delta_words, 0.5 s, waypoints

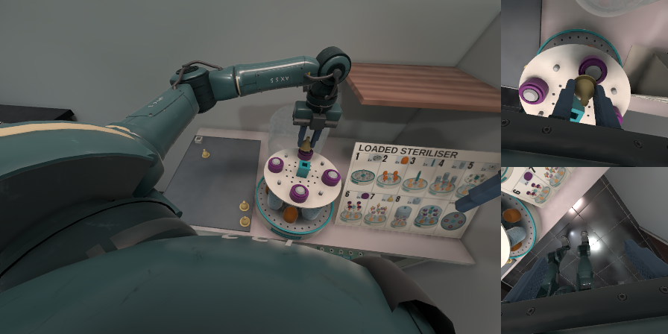R 394 241 97, 0 100 0, 80 0 -59, 110. L 171 334 392, 0 100 0, 99 0 -12, 27. Base. Head 36 49. Camera 598, 0 75 66, 100 0 0

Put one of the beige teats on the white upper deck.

R right 0 L right 62 down 22 near 29 tipaway 0 close 4
